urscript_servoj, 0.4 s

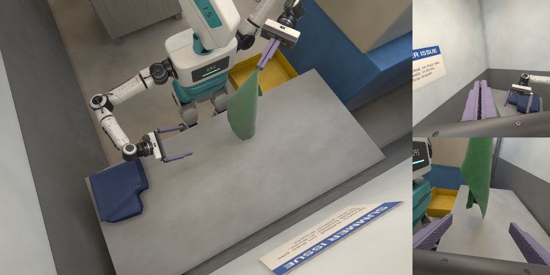R joints 69 87 -63 100 156 -76 -78, 400 -265 1122, 8 92 -37, 100 -9 0, 128. L joints 15 138 25 111 22 32 130, 392 76 1472, 53 -84 -13, -84 -54 0, 3. Torso joints 367. Base. Camera 770 -307 2154, -31 13 -94, 44 90 -2
servoj([1.2110, 1.5227, -1.1077, 1.7508, 2.7153, -1.3233, -1.3528]) # right
rq_move(0) # right
servoj([0.2542, 2.4119, 0.4428, 1.9310, 0.3901, 0.5525, 2.2638]) # left
rq_move(249) # left
set_torso([0.367])
set_base([0.000, 0.000, 0.0000])

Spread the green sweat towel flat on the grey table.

rq_move(255) # left
